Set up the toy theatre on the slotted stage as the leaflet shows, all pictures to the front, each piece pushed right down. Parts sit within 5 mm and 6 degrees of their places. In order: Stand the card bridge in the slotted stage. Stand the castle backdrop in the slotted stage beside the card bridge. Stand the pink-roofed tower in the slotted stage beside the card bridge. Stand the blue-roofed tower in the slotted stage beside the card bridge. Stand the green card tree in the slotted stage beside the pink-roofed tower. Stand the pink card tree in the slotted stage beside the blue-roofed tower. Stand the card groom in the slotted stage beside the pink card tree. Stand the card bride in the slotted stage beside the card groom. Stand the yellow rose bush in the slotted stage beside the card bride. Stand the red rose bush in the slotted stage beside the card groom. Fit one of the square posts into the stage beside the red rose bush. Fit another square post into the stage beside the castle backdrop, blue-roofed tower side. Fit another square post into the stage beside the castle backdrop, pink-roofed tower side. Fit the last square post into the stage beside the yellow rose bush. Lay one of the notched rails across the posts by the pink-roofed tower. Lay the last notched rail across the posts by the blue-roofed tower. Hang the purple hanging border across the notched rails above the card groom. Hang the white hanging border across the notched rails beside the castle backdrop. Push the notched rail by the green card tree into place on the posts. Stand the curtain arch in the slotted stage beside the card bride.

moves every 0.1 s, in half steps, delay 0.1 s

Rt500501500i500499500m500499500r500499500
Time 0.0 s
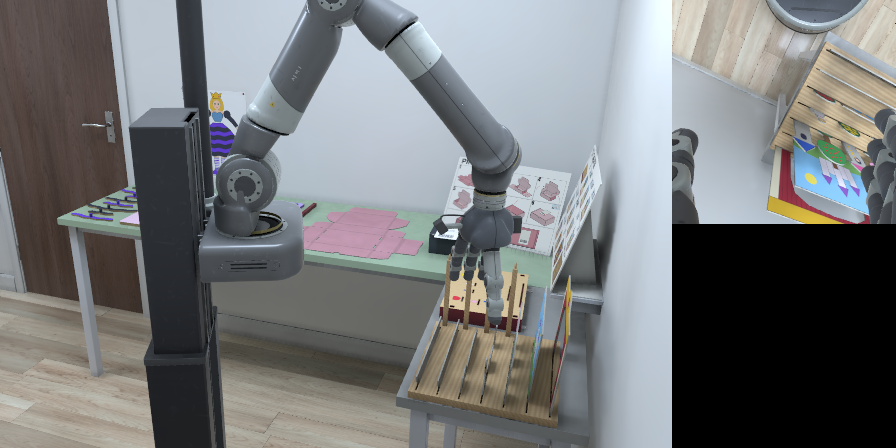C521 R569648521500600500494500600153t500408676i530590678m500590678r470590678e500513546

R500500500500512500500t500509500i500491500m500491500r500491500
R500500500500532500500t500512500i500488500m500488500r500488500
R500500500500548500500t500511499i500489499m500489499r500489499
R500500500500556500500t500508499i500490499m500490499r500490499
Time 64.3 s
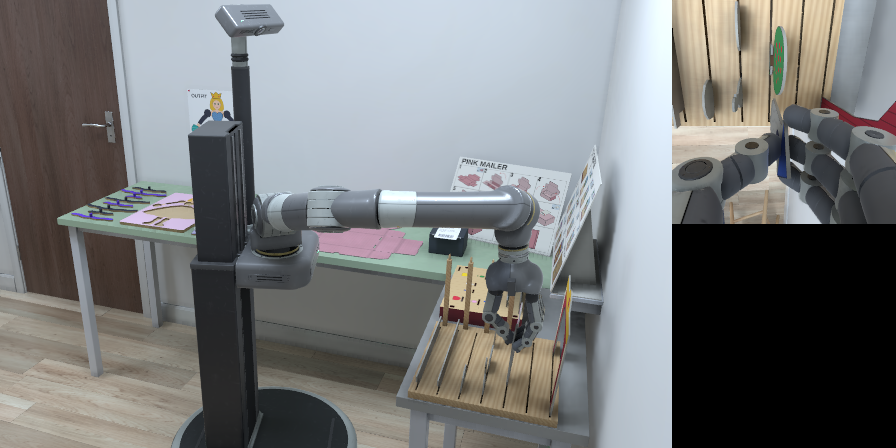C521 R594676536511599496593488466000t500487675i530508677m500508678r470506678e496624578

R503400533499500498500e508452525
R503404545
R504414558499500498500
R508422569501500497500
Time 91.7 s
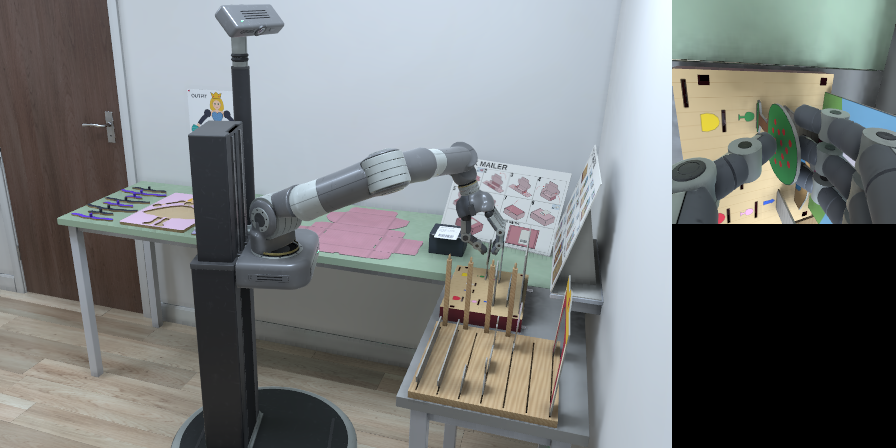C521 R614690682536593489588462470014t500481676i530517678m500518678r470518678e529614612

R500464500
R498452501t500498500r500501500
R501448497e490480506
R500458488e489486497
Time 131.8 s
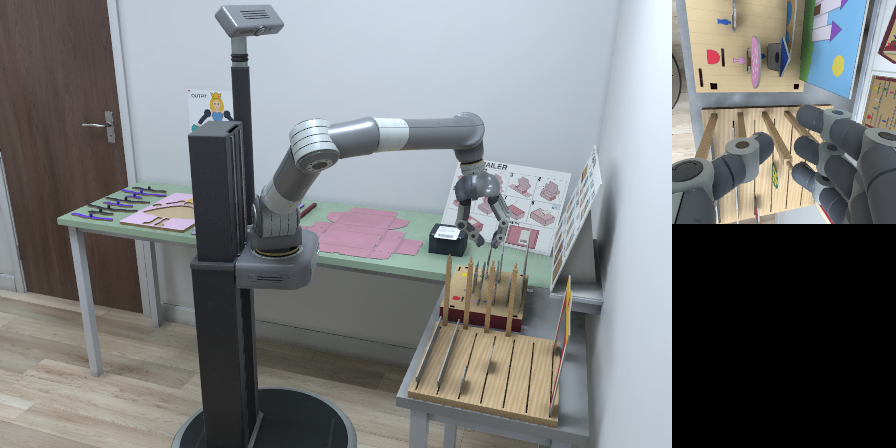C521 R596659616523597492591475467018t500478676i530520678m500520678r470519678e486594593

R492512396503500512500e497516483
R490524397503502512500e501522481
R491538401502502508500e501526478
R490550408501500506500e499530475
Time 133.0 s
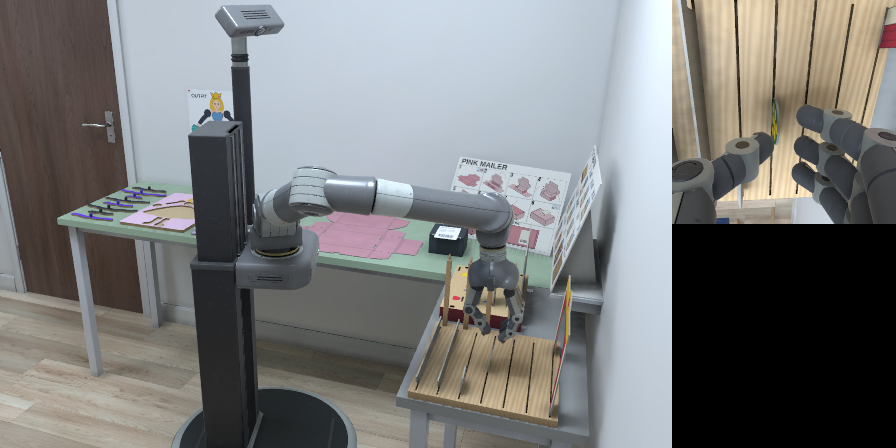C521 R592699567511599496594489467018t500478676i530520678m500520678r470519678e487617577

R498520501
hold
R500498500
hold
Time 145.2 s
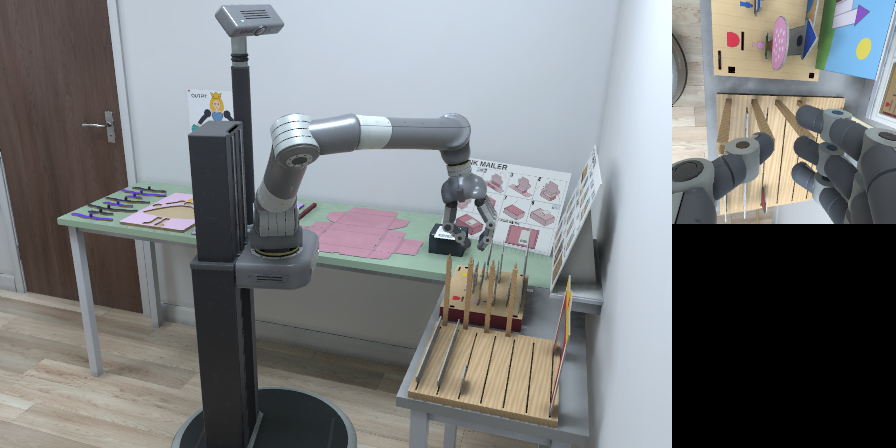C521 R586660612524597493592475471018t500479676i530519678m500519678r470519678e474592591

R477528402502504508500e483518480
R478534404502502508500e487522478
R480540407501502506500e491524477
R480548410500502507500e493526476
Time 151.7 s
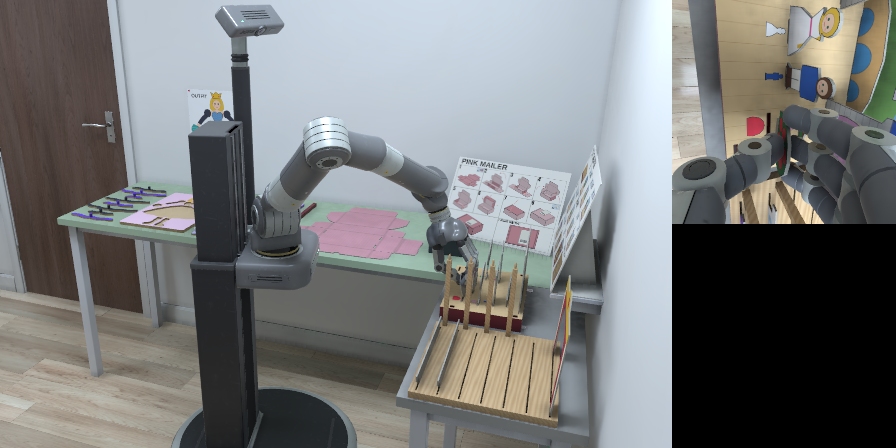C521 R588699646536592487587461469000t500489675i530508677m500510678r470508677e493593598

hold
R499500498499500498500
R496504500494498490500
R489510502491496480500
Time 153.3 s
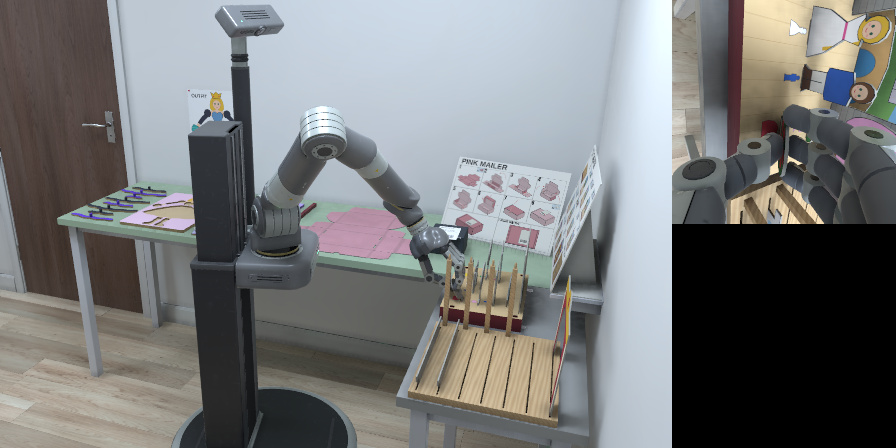C521 R584703647547587484584450477000t500489675i530508677m500510678r470508677e491588602

R521496492512500528500t500516492i500492496m500489495r500493497
R521500492511500526500t500517492i500491496
R519502493509500523500
R518502494507500519500
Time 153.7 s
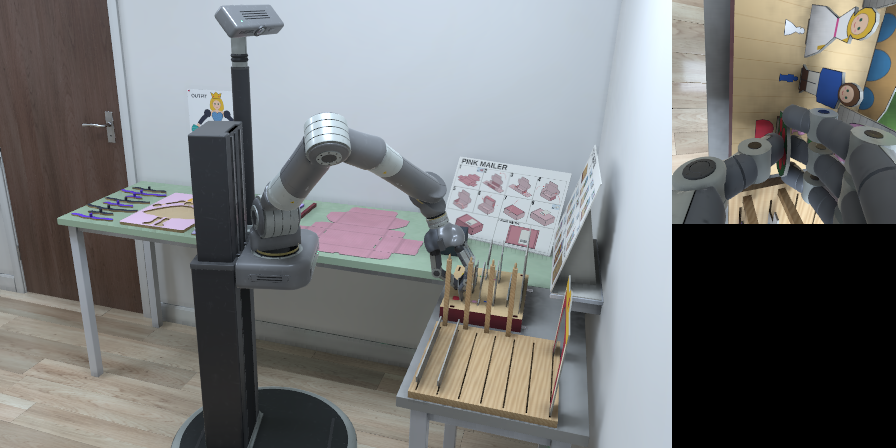C521 R587703646530595490591468474000t500489675i530507677m500510678r470508677e495592600

R511502496505500513500
hold
hold
hold
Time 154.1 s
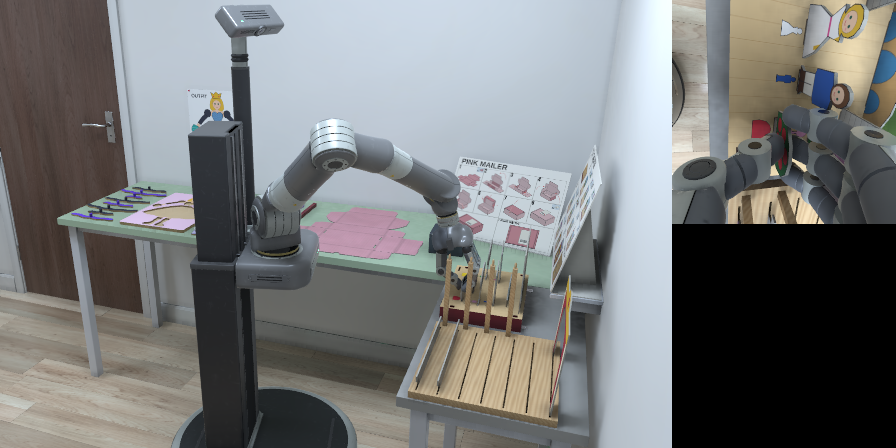C521 R588703645526596492592472474000t500489675i530507677m500510678r470508677e497594599

R500508500498500497500
R500512500498500492500
R499514498498500492500
R501512497498500492500e500502496
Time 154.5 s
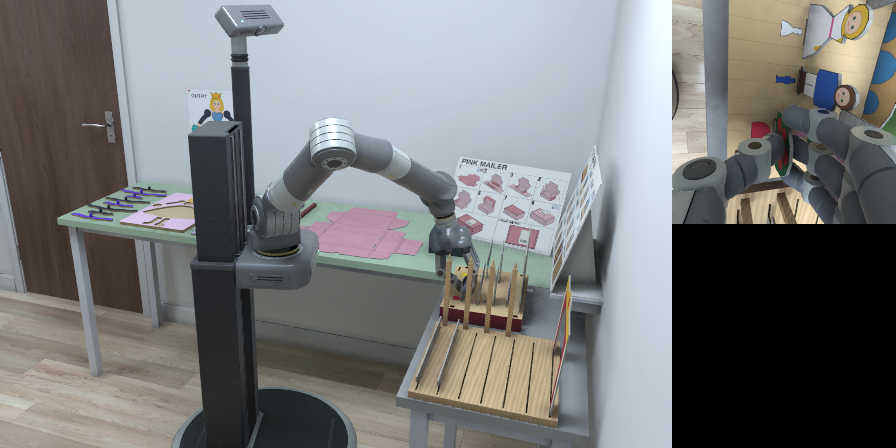C521 R588704646530595491591468474000t500490675i530507677m500510678r470508677e497594599

R501512497496500493500e501502497
R501512497496500493500
R502512499498500492500
R502512499498500492500
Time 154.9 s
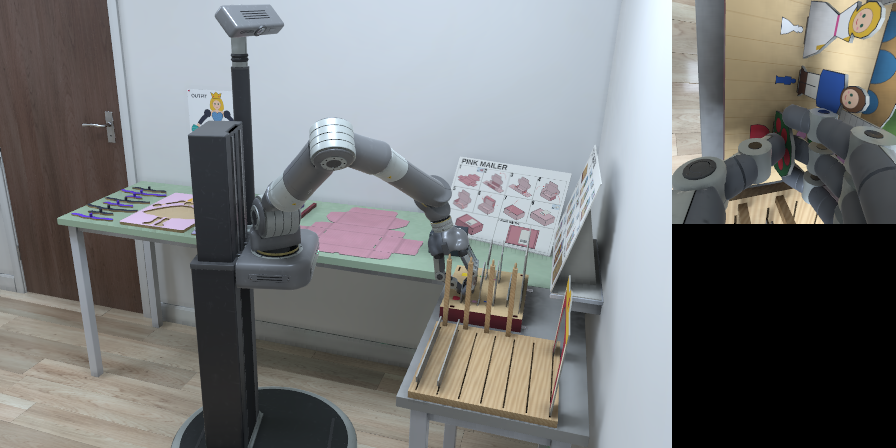C521 R588706645536593489589462475000t500490675i530507677m500511678r470509677e496594599

R500512500
Rt500515493m500487494r500492497
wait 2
Rt500507497i500496498m500493497r500496498
Rt500500501i500499500m500499500r500499500
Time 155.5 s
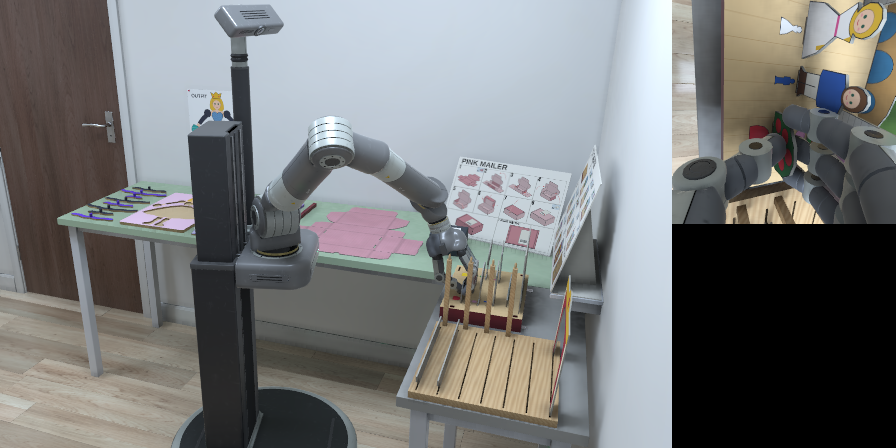C521 R588706646537592488589461475000t500490674i530508677m500512678r470510678e496593599

Rt500498500i500501500m500501500r500501500
Rt500497500i500502500m500502500r500502500
Rt500496500i500503500m500503500r500503500
Rt500493501i500506501m500505500r500506500
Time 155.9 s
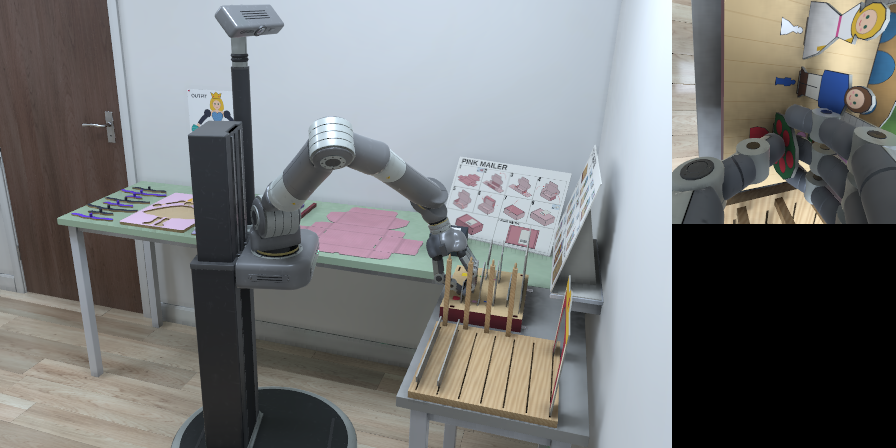C521 R588707646537592489589461475003t500488674i530510677m500514678r470512678e496594599

Rt500492501i500508501m500504500
Rt500494501i500509501m500502500r500504500
Ri500508501
Ri500506501
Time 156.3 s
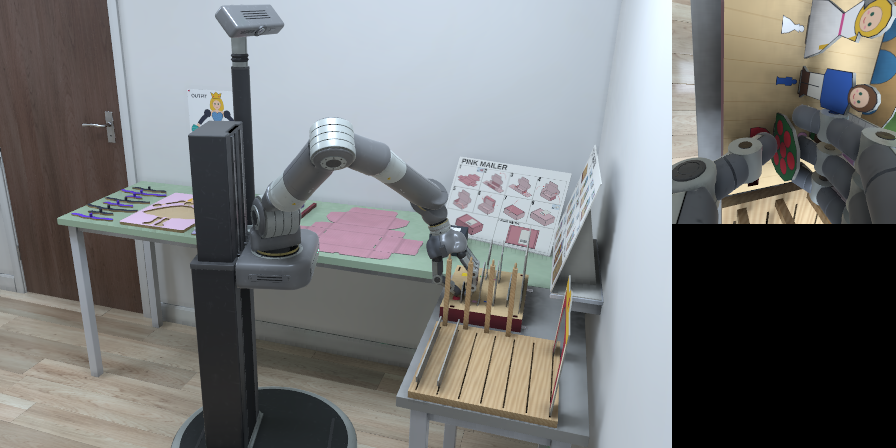C521 R588707645537592488589461475014t500481676i530519678m500518678r470517678e497594599

Ri500504501
hold
hold
R502482499t500493500i500509500m500507500r500508500
R501460497
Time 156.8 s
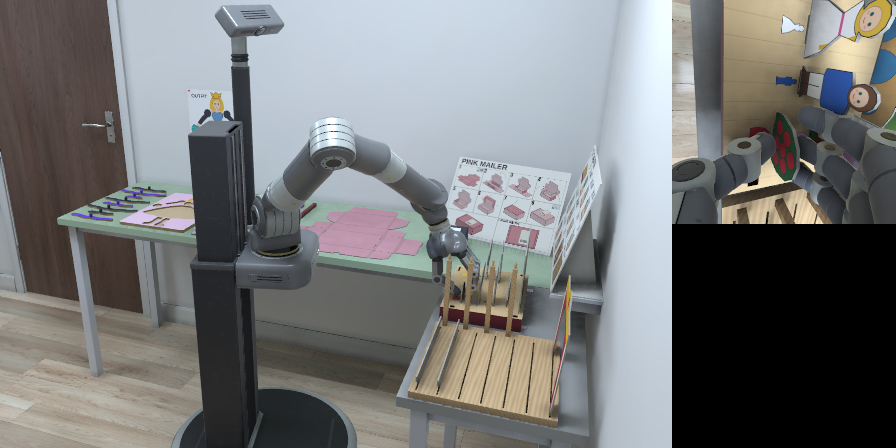C521 R589706645537592488589461475017t500479676i530523678m500519678r470519678e496593599

R495436496t500494500i500506500m500506500r500506500
R492418491i500499500e451472503
R489408481502500503500i500497500e443476498
R482406469503502505500i500497500e438478497
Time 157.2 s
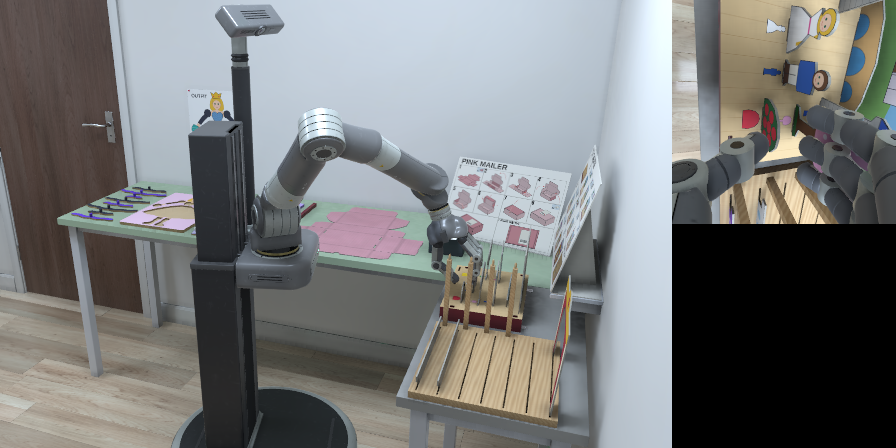C521 R587688643537592489589462475028t500473676i530527678m500525678r470525678e485587600

R476410459502502508500e437484495
R471416450504504514500e444488496
R467422440507506519500e456492496
R465430437508506521500e464494498
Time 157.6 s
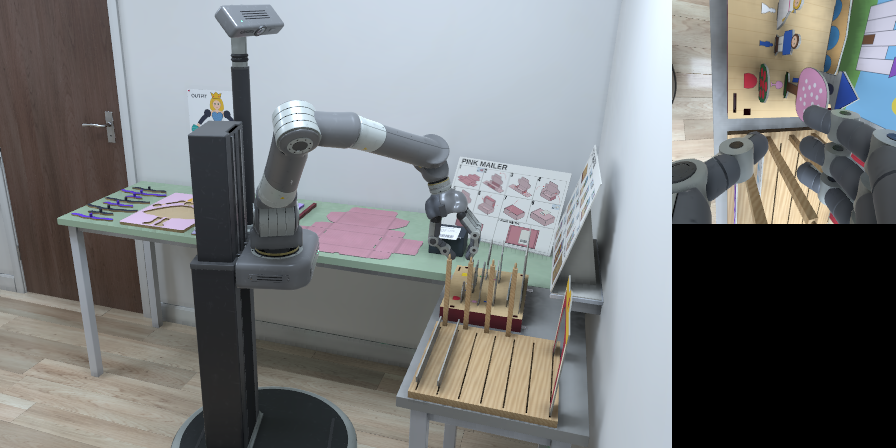C521 R580669632528596491591471471029t500473676i530525678m500525678r470525678e472584599

R463446436507506519500e468496498
R466460441504504514500
R474478455502502508500
R484494472501502506500
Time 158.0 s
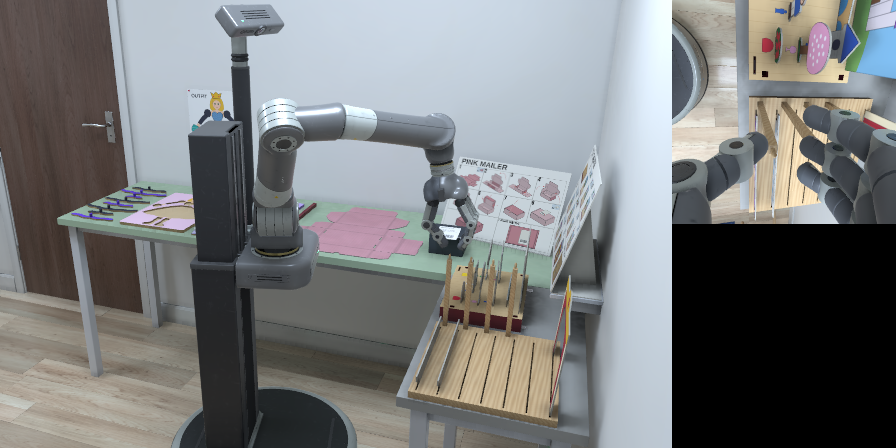C521 R573660621519598494593480468029t500473676i530525678m500525678r470525678e465583599

R493512488
R499522498
R500516500
R500506500
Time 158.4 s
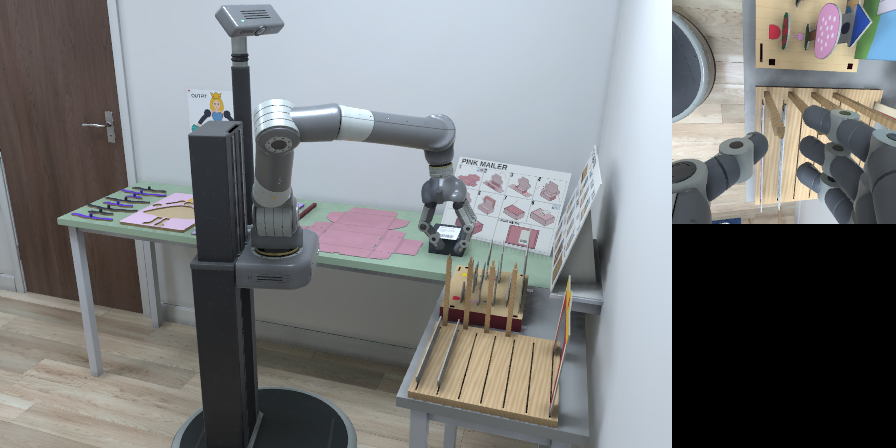C521 R572663619516598494593483467029t500473676i530525678m500525678r470525678e465584598

hold
hold
R500510500t500504500i500496500m500495500r500496500
R500524500t500505500i500495500r500495500
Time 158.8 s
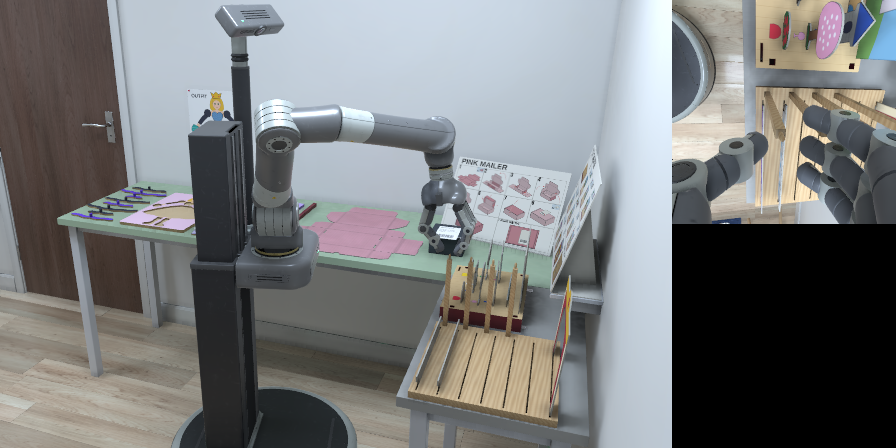C521 R572664619516598494593483467027t500474676i530525678m500524678r470524678e466584598

R500536500i500495500m500495500r500495500
R500542500t500505500i500495500m500495500r500495500e507514484
R500536500t500505500i500495500m500495500r500495500e505514485
R500524500t500505500i500495500m500495500r500495500e502508492
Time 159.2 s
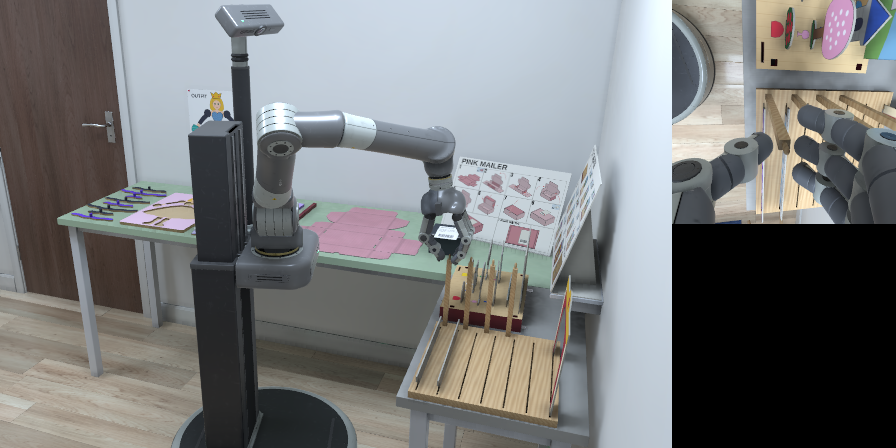C521 R572672618516598494593483467015t500480676i530518678m500517678r470518678e467586595

R498512501t500505500i500495500m500494500r500495500e500504496
Rt500505500i500495500m500494500r500495500
Rt500499500i500495500m500499500r500495500
Rt500499500i500495500m500500499r500495500
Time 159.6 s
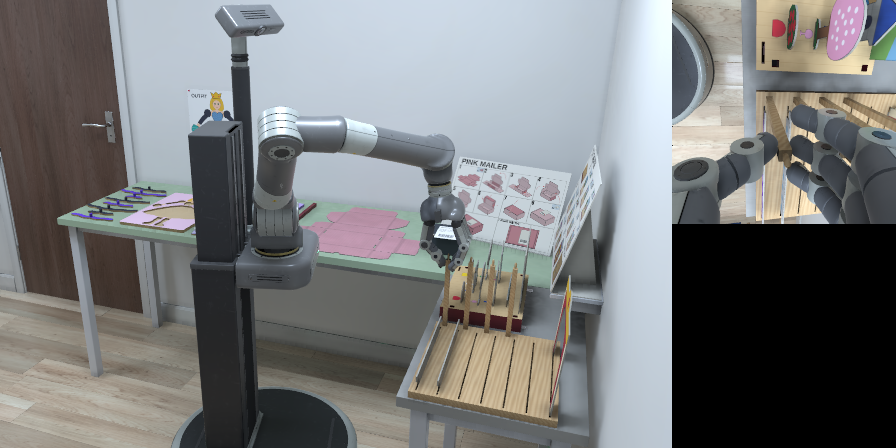C521 R572674619516598494593483467009t500483676i530512678m500515679r470512678e467587595

Ri500495500r500495500
Rt500505498i500499499m500495498r500499499
Rt500513495i500496497m500491497r500496497
Rt500519492i500493496m500487496r500494496
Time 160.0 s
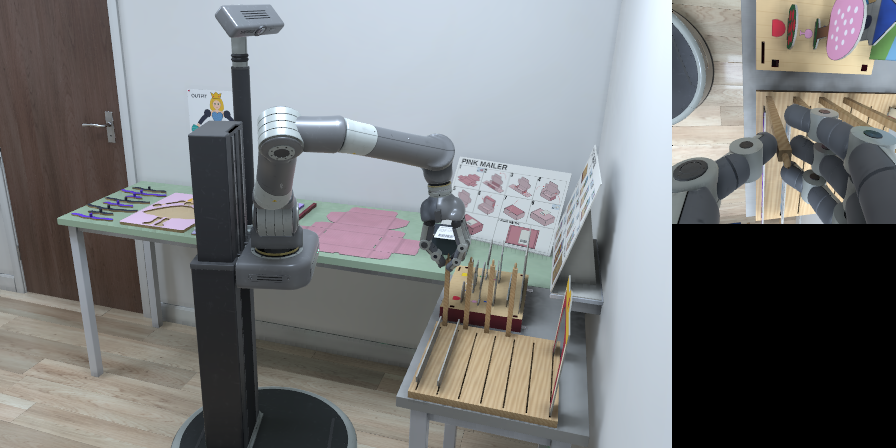C521 R572674619516598494593483467009t500483676i530509678m500515678r470508678e467587595

Rt500519492i500493497m500486496r500493497
Rm500485494
R500498500i500497499m500482493
R500482500m500480492
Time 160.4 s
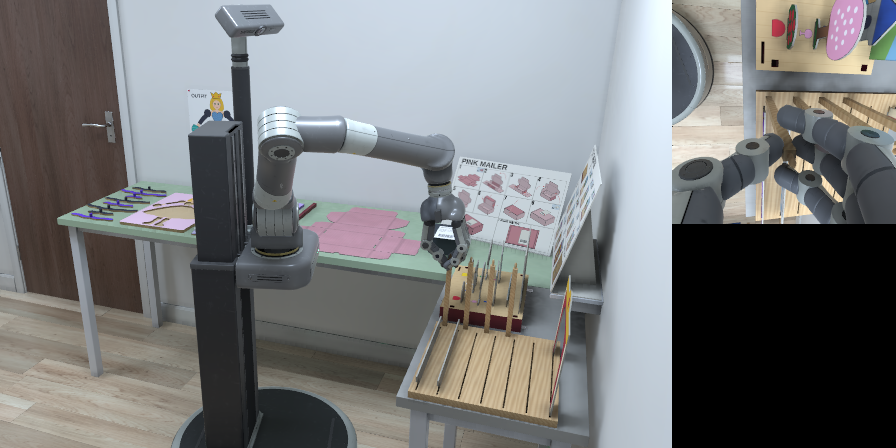C521 R572674619517598494593482467006t500489674i530502674m500518680r470501674e467587595

R500466500t500513494m500479492r500499500
R500458500i500499500
R502458503
R514468515498500501500
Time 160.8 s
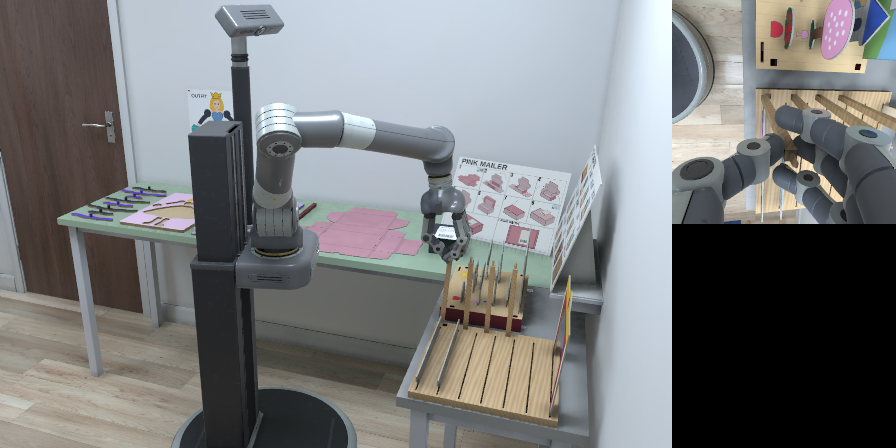C521 R572666619517598494593482467006t500489674i530500674m500518680r470500674e466584598

R524484530496502505500
R536494542493502511500m500478491r500499500e563474549
R541492546489500513500e575470565
R539490547488500514500
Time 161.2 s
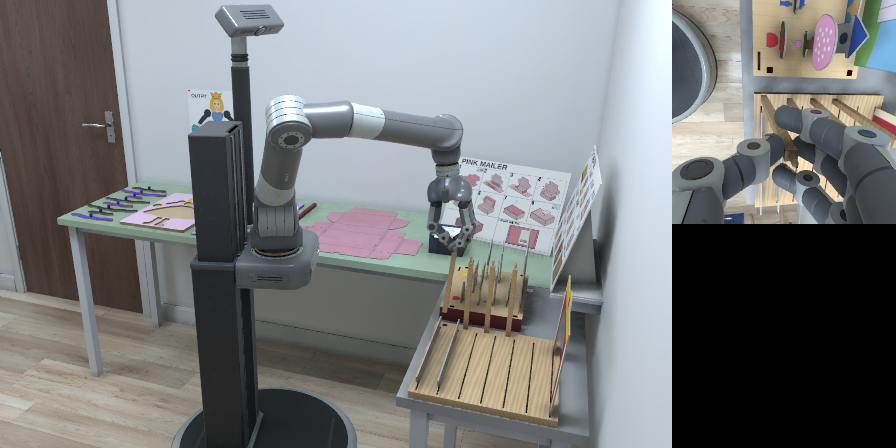C521 R578663625511599490593486467006t500489674i530500674m500518680r470500674e478579608

R539490547488502514500
R541490546488502514500
R538492545490500511500
R530496536494500506500
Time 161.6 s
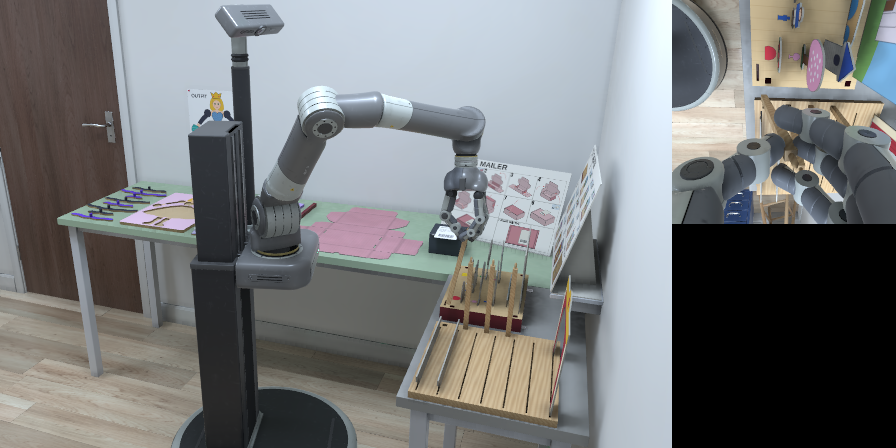C521 R588660637499598480594495467006t500489674i530500674m500518680r470499674e496580618

R520502523497500502500
R509514511498500501500
R502520503i500499500m500477491
R499514498
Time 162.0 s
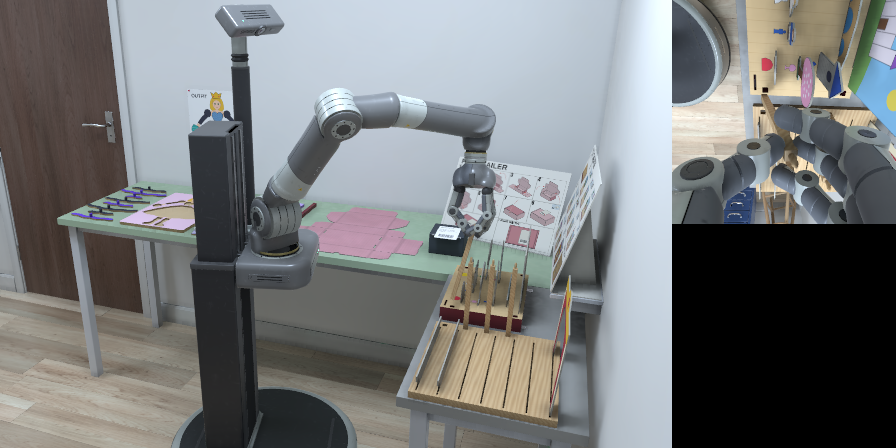C521 R590662640497598479594496467006t500489674i530500674m500518680r470499674e501581620

hold
R500498500
hold
R503504501501502502500
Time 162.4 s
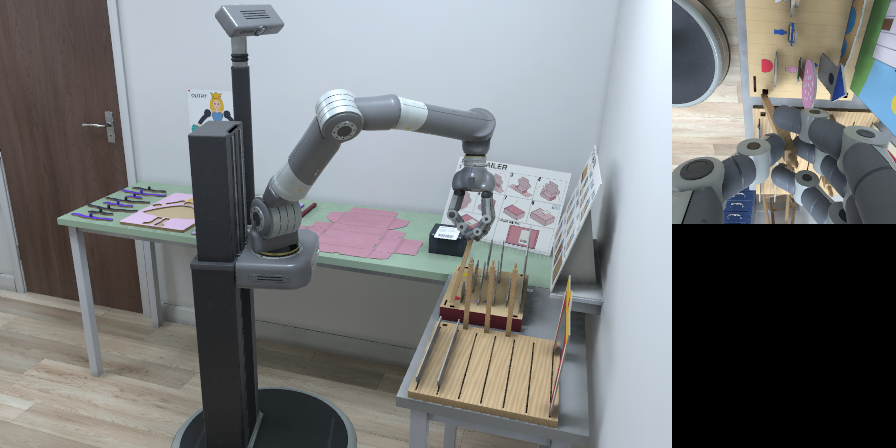C521 R590663640497598479594495467006t500489674i530499674m500518680r470499674e501581620

R508512502499504505500t500512495m500476490e528516500
R512518505496504509500
R507516505
R505508504
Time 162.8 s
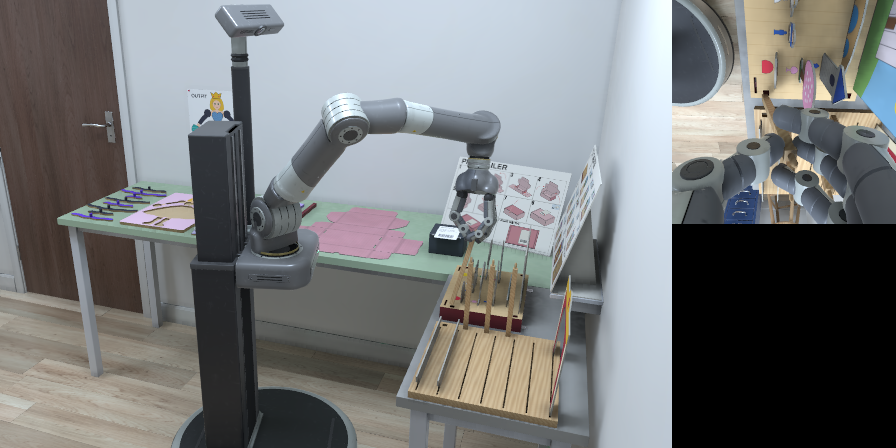C521 R592666641492597478594499465006t500489674i530499674m500517680r470499674e506584620

R506504503
R512506505
R512504505
R504502502501500497500
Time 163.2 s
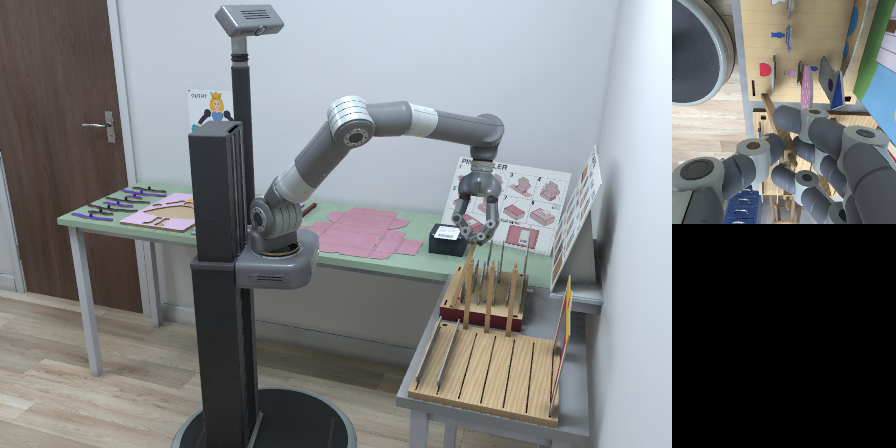C521 R594667641492597478594499465006t500489674i530499674m500517680r470499674e509586621

R488498495504500491500
R474496487507498484500
R461494481509498481500e417464477
R457496481511498480500e403456492
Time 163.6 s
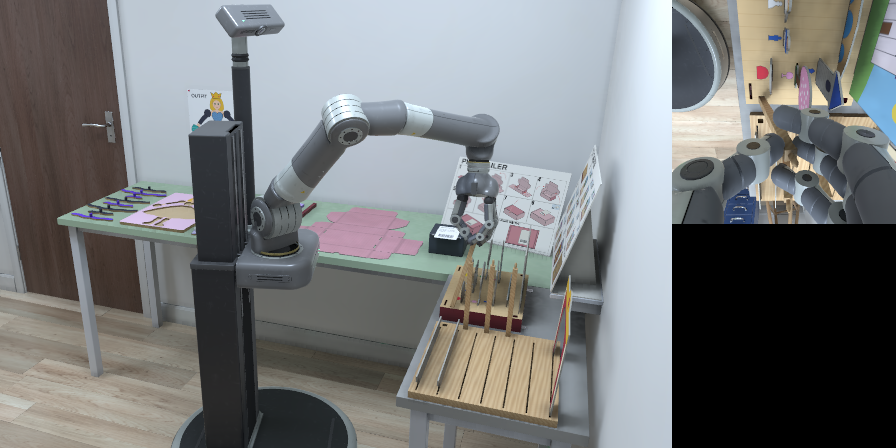C521 R591667640501598481594493466006t500489674i530499674m500518680r470499674e497581617

R457500481511498480500e401456505
R458504480511498480500m500475490e406464509
R461510481510500482500
R469512483508500486500
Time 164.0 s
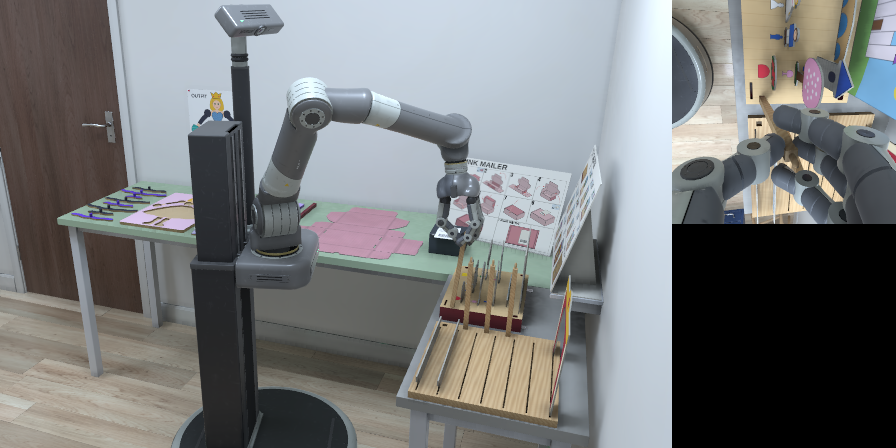C521 R581666636519598489592479466005t500489674i530499674m500518680r470499674e476573618

R484512489t500510496m500474489
hold
hold
hold
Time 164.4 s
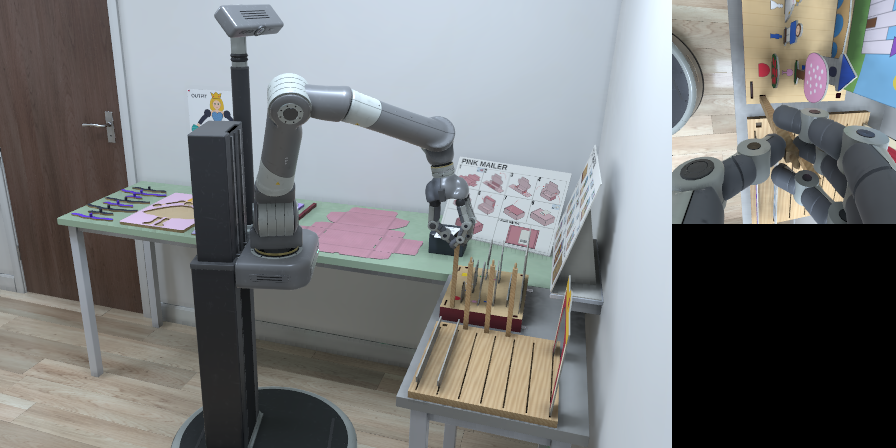C521 R579666635522597491591476466005t500490674i530499674m500518680r470499674e472572617

R499494498
R501480497
R507478500499500505500
R513484506496500509500
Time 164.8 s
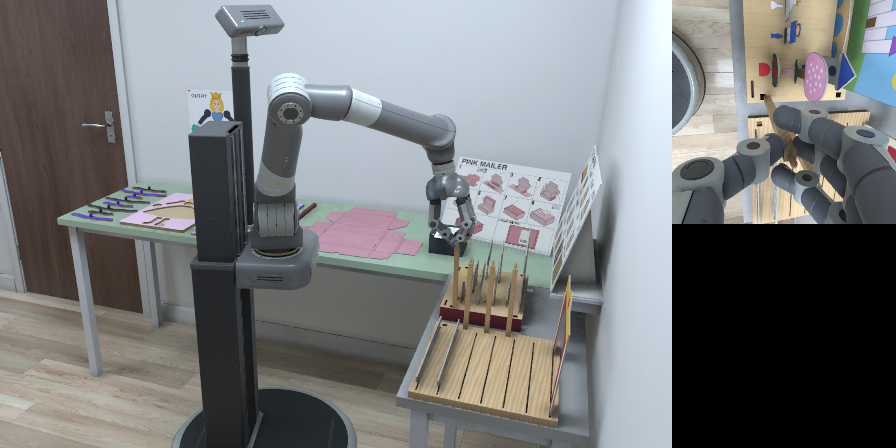C521 R579663634521597491591477465006t500489675i530499674m500517680r470499674e472572619

R523496512494500513500e553508504
R529502513493500516500e573520494
R531506514492500518500e584528493
R534506515490500522500e592536499
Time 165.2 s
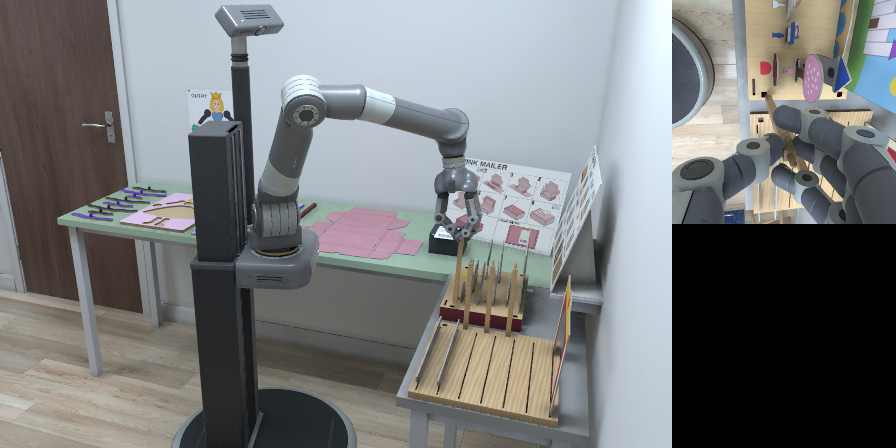C521 R584662637510599487593486466006t500488675i530499674m500517680r470499674e487576618

R532508516490500522500e587536507
R523512512492500514500e559522514
R510512506495500507500e530506515
Rt500511496m500474488r500499500e511500510
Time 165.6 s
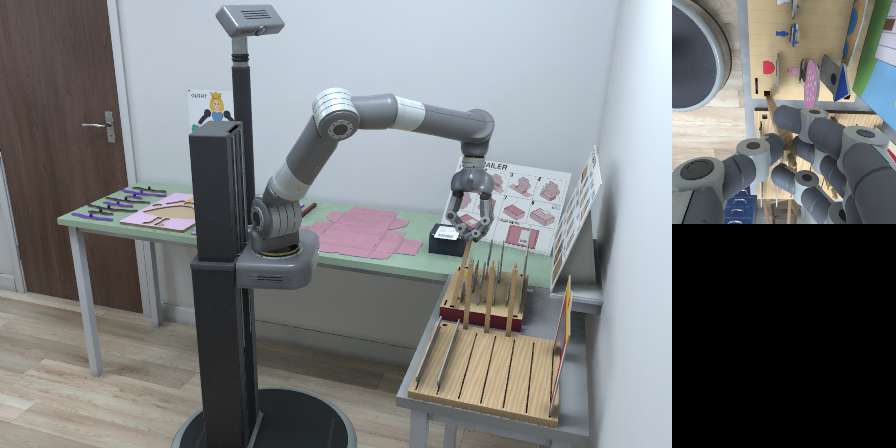C521 R590664639497598481594497467006t500488675i530499674m500517680r470499674e501581620

hold
R500500500
hold
R505500501500502504500
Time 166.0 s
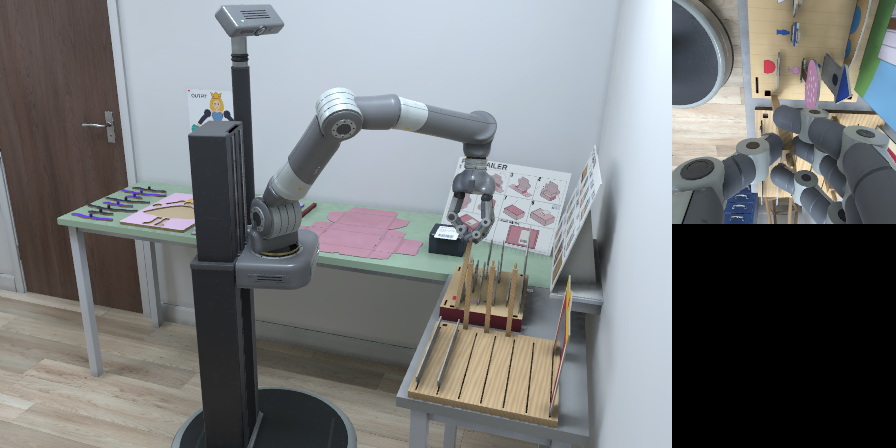C521 R590665640496598480594497467006t500488675i530499674m500517680r470498674e501581621

R515504503502506515500
R519510505501506522500
R512512505502504515500
R505508504
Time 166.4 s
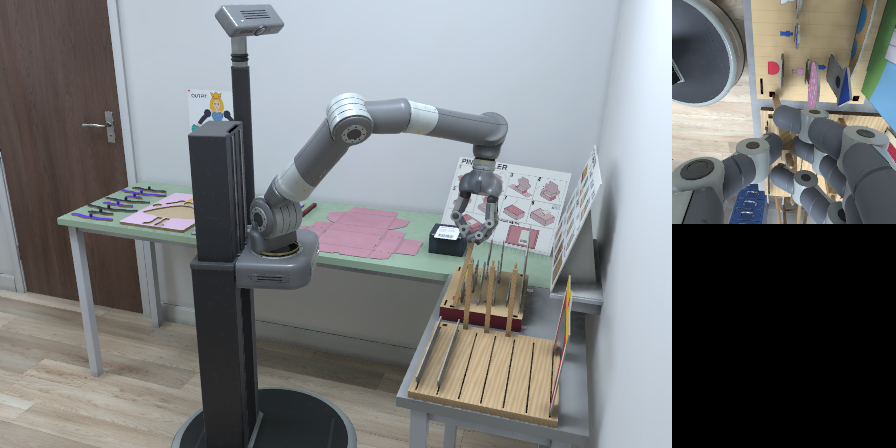C521 R593666640484597482593508463006t500488675i530499674m500517680r470498674e510586623

R504504502
R512504505
R513504506
R504502502501500497500
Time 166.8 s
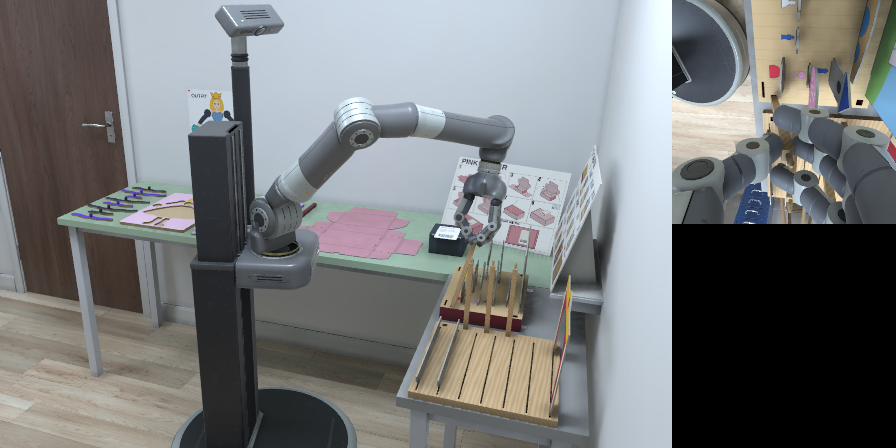C521 R594667641483597482592509463006t500488675i530499674m500517680r470498674e513587624

R489500493502498492500
R474496487505498485500i500499500m500473488
R462494483509498481500
R457498479512498477500
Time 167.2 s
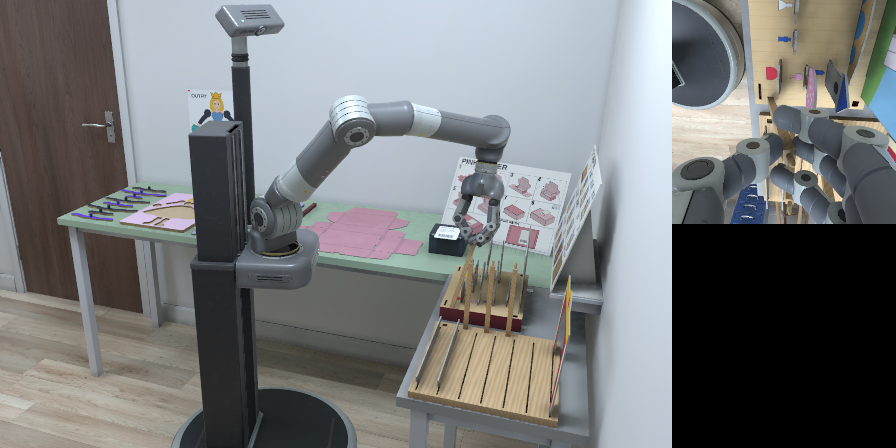C521 R590667640494599486594501465006t500488675i530499674m500517680r470498674e502582619

R456502480512498477500e403464480
R457506481511498480500e409466495
R461510481509500483500e419474496
R468512484509500488500e438486493
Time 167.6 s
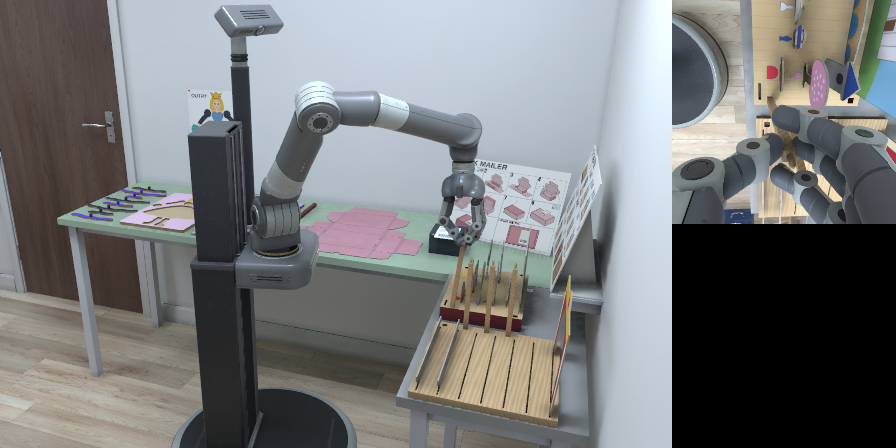C521 R582665636509599492593489466006t500488675i530498674m500517680r470498674e481574617

R482514490506500494500
hold
hold
hold
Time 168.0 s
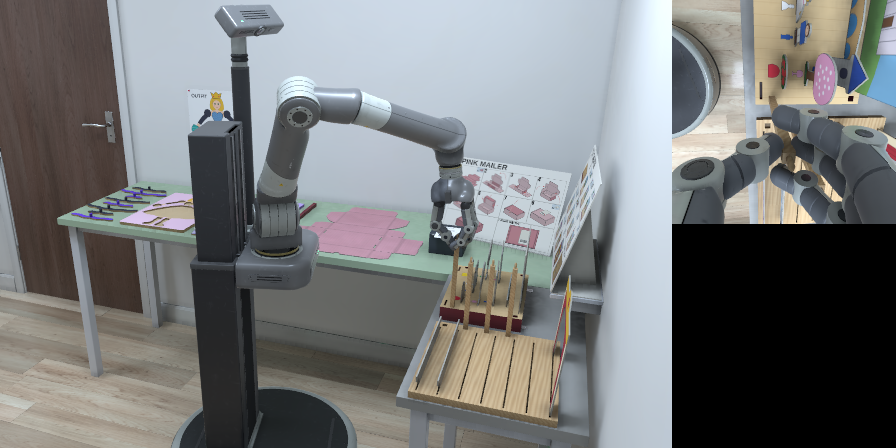C521 R579667635513599495593486465006t500487676i530498674m500516680r470498674e477574617

R500512500
R500520500500498500500
R500526500
R499528498501498502500
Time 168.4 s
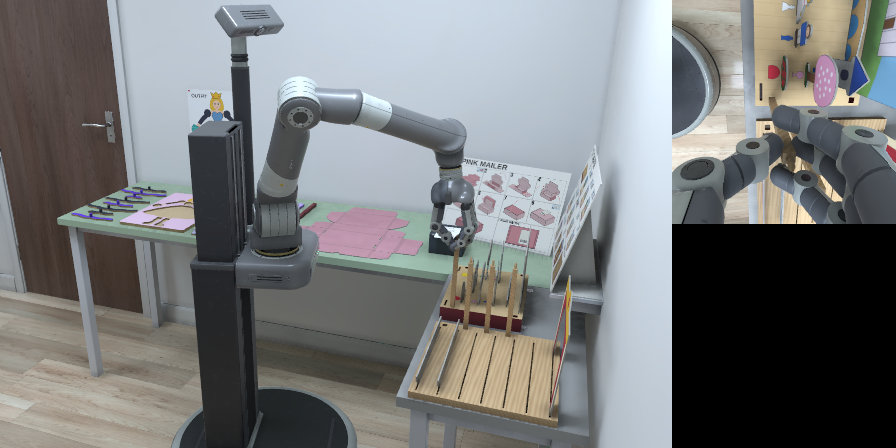C521 R579669635514599495593486466006t500487675i530498674m500516680r470498674e478574616

R499530498
R500530500500498500500
R498528501
R500526500501498502500
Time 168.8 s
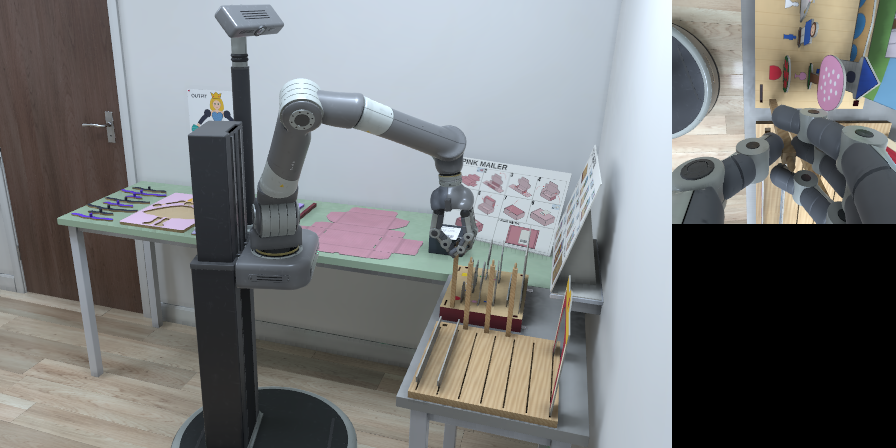C521 R579673635514599495593485467006t500488675i530498674m500516680r470498674e479575615

R499520498501498502500
hold
hold
hold
